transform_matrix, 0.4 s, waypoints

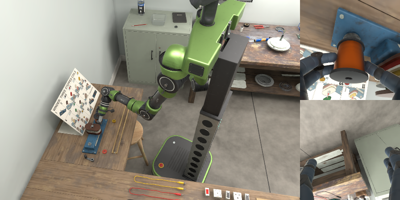R 216 -531 848, 17 -37 -91, 98 12 13, 126, tips 0 -75 146, 12 74 147, -12 74 147. L 611 293 853, 40 26 -88, -59 81 -3, 41, tips 0 30 130, 12 -29 131, -12 -28 131. Base. Camera -203 943 2175, 33 -57 -76, -87 -49 -1
right matrix: -0.059 0.984 0.166 0.216 0.922 0.118 -0.369 -0.531 -0.383 0.132 -0.914 0.848; gripper: 0.126; thumb: 0.000 -0.075 0.146; index: 0.012 0.074 0.147; middle: -0.012 0.074 0.147
left matrix: -0.704 -0.589 0.397 0.611 -0.529 0.808 0.260 0.293 -0.474 -0.027 -0.880 0.853; gripper: 0.041; thumb: 0.000 0.030 0.130; index: 0.012 -0.029 0.131; middle: -0.012 -0.028 0.131
base: 0.000 0.000 0.000

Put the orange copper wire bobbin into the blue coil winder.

right matrix: -0.060 0.984 0.165 0.216 0.923 0.118 -0.365 -0.530 -0.379 0.131 -0.916 0.848
left matrix: -0.705 -0.588 0.396 0.609 -0.528 0.808 0.260 0.292 -0.473 -0.026 -0.881 0.841; gripper: 0.027; thumb: 0.000 0.015 0.123; index: 0.012 -0.014 0.123; middle: -0.012 -0.016 0.126
